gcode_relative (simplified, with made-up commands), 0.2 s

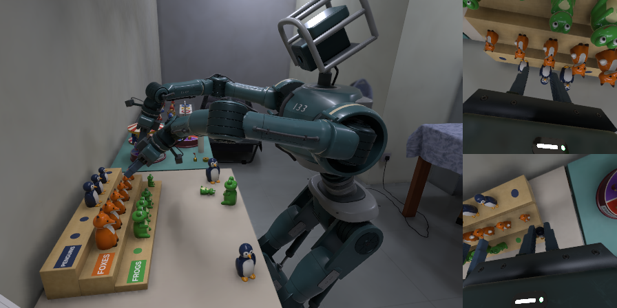R 620 -218 171, 36 -1 -93, -10 -99 -3, 17. L 627 -42 149, 73 -5 -69, 9 100 3, 43. Base. Camera 443 837 558, -15 -91 -38, -99 15 3

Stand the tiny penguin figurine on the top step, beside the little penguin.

T1 G91 G1 X37.8 Y16.4 Z5.9 A0.8 B-3.6 C14.1 S9.7
T2 G91 G1 X-44.1 Y-30.0 Z7.7 A2.4 B4.6 C-8.8 S59.4
